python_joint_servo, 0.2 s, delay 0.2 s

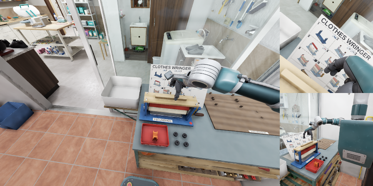R joints 99 56 -92 122 62 -72 67, 525 -119 254, 4 5 -100, 99 10 5, 82, tips 15 0 125, 24 96 126, 6 99 125, -10 40 67, -21 39 59. Torso joints 781. Base. Camera 134 8 623, 69 10 -72, 14 -99 0
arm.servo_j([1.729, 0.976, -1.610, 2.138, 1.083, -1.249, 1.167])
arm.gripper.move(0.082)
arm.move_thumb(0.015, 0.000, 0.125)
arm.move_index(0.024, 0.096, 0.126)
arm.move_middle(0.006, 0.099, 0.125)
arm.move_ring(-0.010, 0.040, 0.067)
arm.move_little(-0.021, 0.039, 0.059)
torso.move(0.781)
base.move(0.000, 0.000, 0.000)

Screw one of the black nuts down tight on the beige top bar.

arm.servo_j([1.720, 1.267, -1.623, 2.338, 1.260, -1.046, 0.719])
arm.gripper.move(0.047)
arm.move_thumb(0.015, 0.022, 0.124)
arm.move_index(0.024, 0.079, 0.125)
arm.move_middle(0.006, 0.079, 0.125)
torso.move(0.782)
